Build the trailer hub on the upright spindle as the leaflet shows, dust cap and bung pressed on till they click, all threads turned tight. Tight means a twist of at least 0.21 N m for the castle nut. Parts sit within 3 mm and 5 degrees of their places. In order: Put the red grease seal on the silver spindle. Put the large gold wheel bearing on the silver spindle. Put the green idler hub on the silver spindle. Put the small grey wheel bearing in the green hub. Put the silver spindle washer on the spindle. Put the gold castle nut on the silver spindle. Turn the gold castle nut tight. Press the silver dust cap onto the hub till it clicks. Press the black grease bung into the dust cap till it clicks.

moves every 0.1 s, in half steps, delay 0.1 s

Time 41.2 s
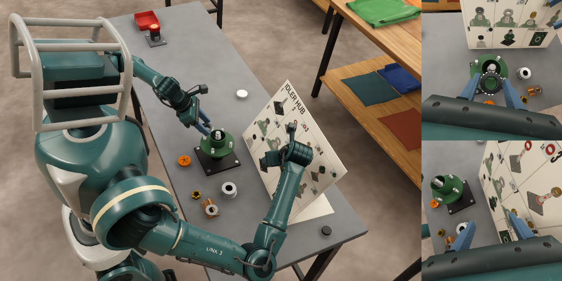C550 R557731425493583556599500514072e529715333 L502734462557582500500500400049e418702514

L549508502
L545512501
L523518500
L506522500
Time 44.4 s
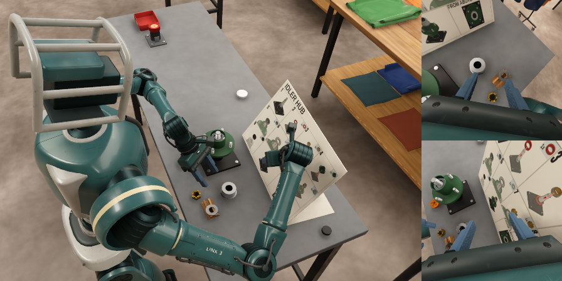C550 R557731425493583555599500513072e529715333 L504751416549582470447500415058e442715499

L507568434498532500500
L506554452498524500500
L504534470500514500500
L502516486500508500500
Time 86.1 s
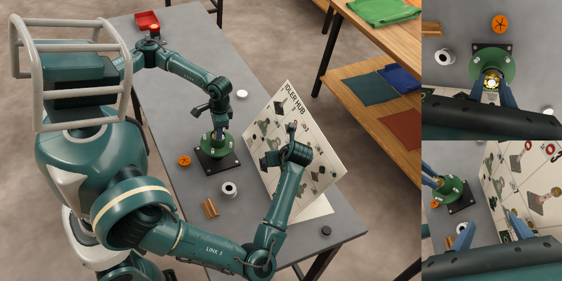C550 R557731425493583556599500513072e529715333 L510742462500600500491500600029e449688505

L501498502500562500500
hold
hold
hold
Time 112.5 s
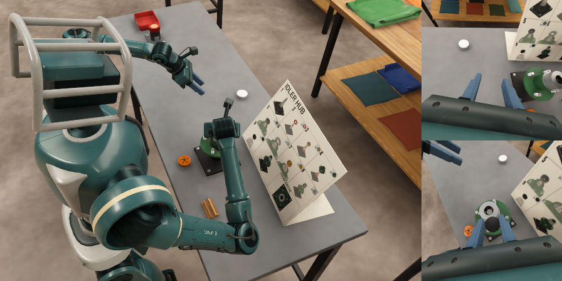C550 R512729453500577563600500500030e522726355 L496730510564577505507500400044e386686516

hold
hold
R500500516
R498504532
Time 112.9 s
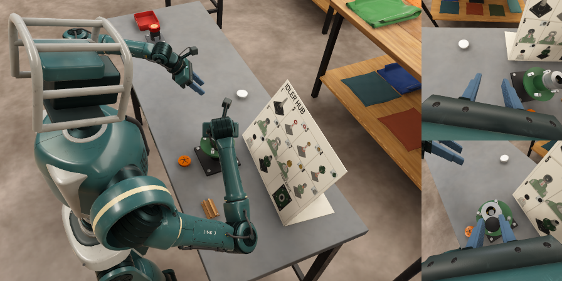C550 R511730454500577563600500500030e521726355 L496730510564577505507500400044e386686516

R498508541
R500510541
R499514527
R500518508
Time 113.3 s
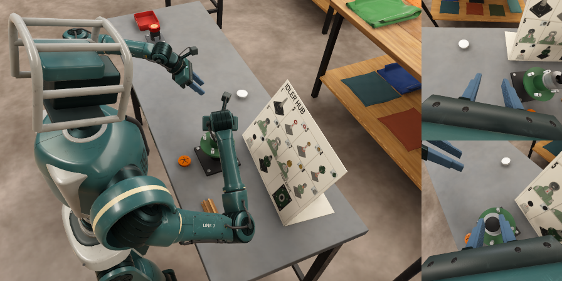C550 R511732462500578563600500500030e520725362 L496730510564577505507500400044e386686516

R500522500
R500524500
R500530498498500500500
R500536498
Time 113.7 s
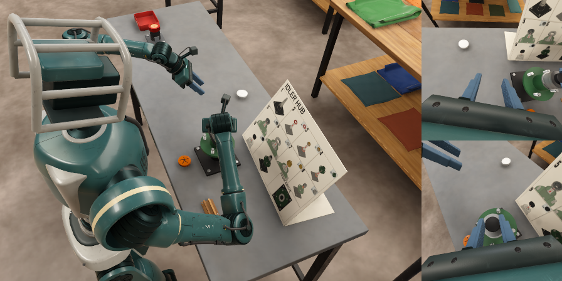C550 R511734463501576565600499500030e519726361 L495730510564576505507500400044e386686516

R500538500
R502534500
R502524500
R502512500
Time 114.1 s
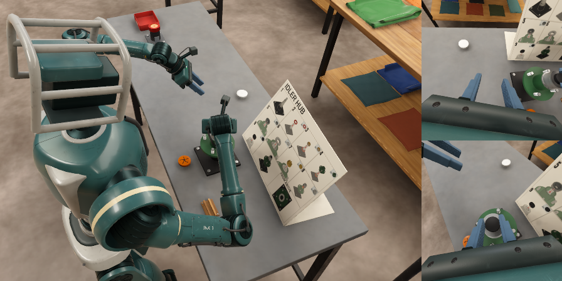C550 R511734463501576566600499500030e519727360 L495730510564576505507500400044e386686516

R502510500
hold
hold
hold
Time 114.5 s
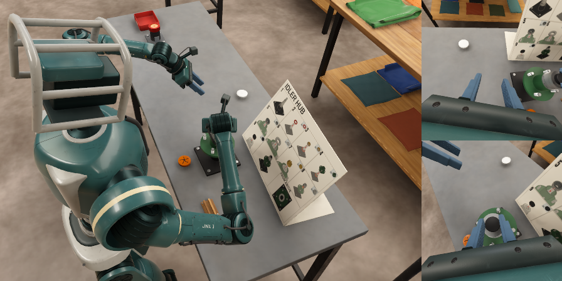C550 R511734463500577564600499500030e519726361 L495730510564577505507500400044e386686516

R500502500
R500496500
R500494500
hold
hold
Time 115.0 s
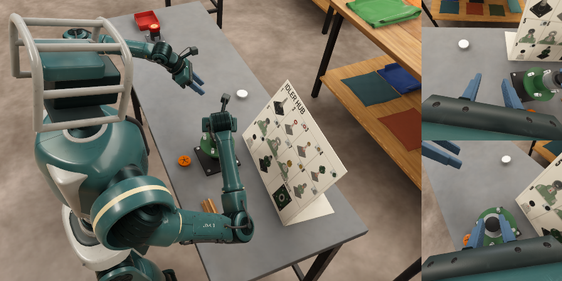C550 R511734463500578563600500500030e520726362 L496730510564577505507500400044e386686516

R500494500502500500513
hold
hold
hold
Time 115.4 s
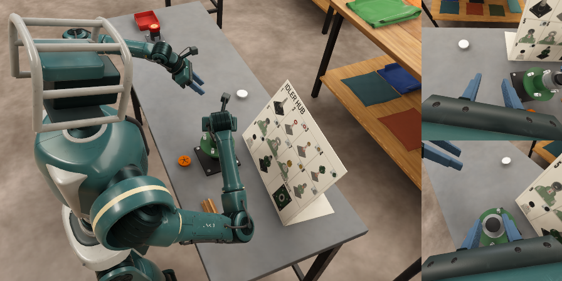C550 R511733463500577563600500500043e520726362 L496730510564577505507500400044e386686516

hold
hold
R500488492
R502474484
R502456468
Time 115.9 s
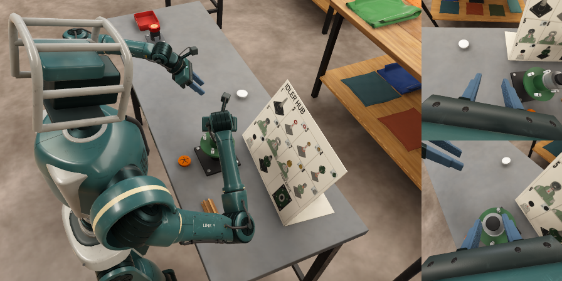C550 R511731462500577563600500500043e520725362 L496730510564577505507500400044e386686516

R501446447502500500500
R502454426506500500500
R501472414508500500500e505514423
R500482411510500502500
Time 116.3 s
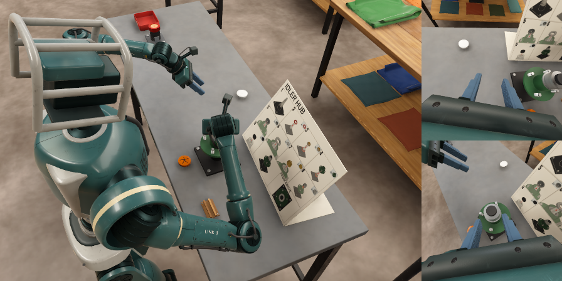C550 R511721448501575566600499500043e524723354 L496730510564577505507500400044e386686516

R501484416508500500500
R501488438506500500500
R501494463
R501498482
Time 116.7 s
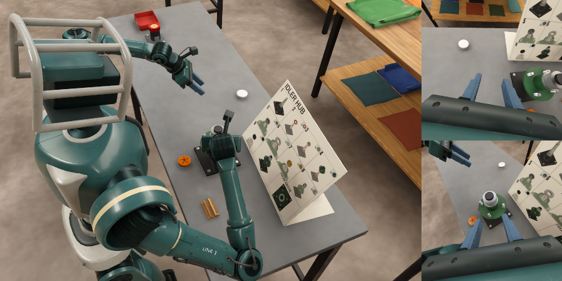C550 R511718433501571570600500500043e523725337 L496730510564577505507500400044e386686516

R500500494500500500500
hold
hold
hold
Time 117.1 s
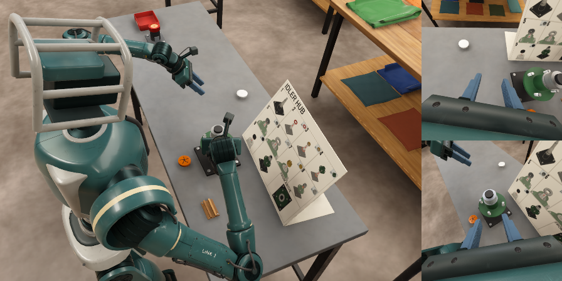C550 R511718431500571571600500500043e523725334 L496730510564577505507500400044e386686516

hold
hold
hold
hold
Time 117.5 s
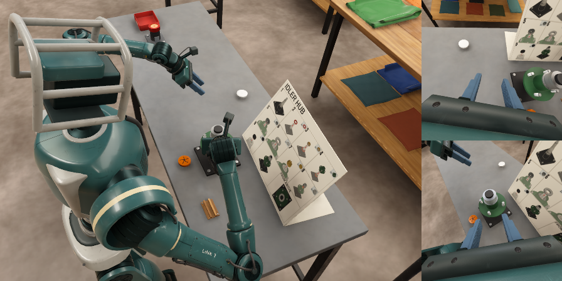C550 R511718431500571570600500500043e523725334 L496730510564577505507500400044e386686516

hold
hold
hold
hold
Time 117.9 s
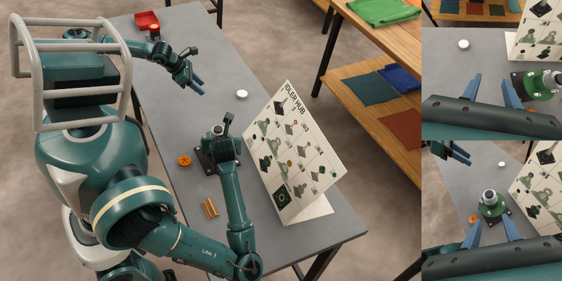C550 R511718431500571570600500500043e523725334 L496730510564577505507500400044e386686516

done
